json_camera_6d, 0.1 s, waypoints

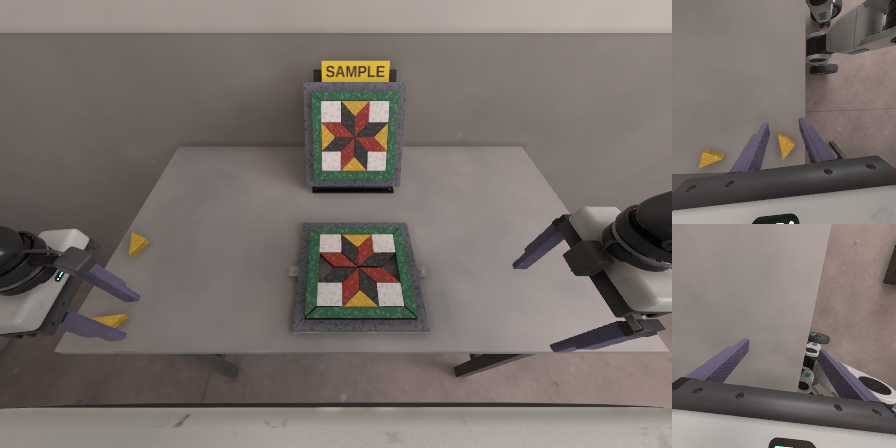R 340 127 423, 0 61 79, 0 79 -61, 128. L -369 157 440, 1 60 80, 10 79 -60, 55. Base. Head 0 53. Camera 500, 0 -61 -79
{"right": {"position": [0.340, 0.127, 0.423], "rotation": [1.000, 0.004, -0.001, -0.003, 0.793, -0.609], "gripper": 0.128}, "left": {"position": [-0.369, 0.157, 0.440], "rotation": [0.994, -0.088, 0.057, 0.105, 0.792, -0.602], "gripper": 0.055}, "base": [0.000, 0.000, 0.000], "head": [-0.001, 0.918]}

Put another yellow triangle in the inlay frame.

{"right": {"position": [0.340, 0.127, 0.423], "rotation": [1.000, 0.001, -0.003, -0.003, 0.792, -0.610], "gripper": 0.128}, "left": {"position": [-0.422, 0.163, 0.440], "rotation": [0.995, -0.083, 0.063, 0.104, 0.792, -0.601], "gripper": 0.055}, "base": [0.000, 0.000, 0.000], "head": [-0.002, 0.916]}
